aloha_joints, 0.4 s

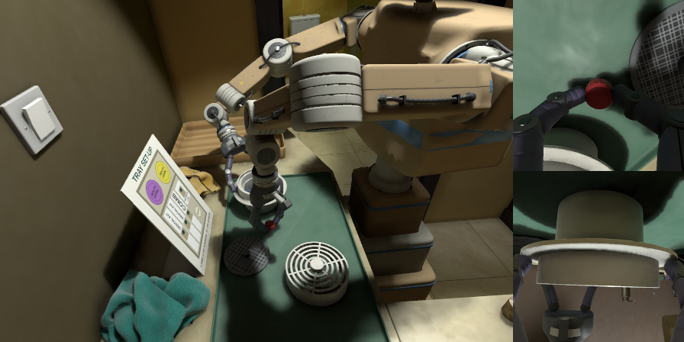R joints 84 -1 -130 36 -7 71 -30, 436 13 73, -40 69 -60, -86 -50 0, 124, tips 0 -70 146, 0 70 147. L joints 104 14 -124 95 -58 10 23, 400 172 43, 0 0 -100, 84 55 0, 20, tips 0 19 145, 0 -17 146. Torso joints 504. Base. Camera 408 677 597, 2 -80 -60, -99 5 -10
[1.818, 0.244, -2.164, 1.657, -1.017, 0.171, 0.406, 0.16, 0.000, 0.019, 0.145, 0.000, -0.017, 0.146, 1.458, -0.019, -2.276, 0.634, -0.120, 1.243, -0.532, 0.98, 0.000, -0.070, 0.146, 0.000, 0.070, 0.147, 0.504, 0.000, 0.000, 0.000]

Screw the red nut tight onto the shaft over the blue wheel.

[1.888, 0.288, -1.992, 1.691, -1.211, 0.236, 1.024, 0.04, 0.000, 0.005, 0.140, 0.000, 0.005, 0.136, 1.457, -0.018, -2.279, 0.633, -0.121, 1.242, -0.533, 0.98, 0.000, -0.070, 0.146, 0.000, 0.070, 0.147, 0.504, 0.000, 0.000, 0.000]
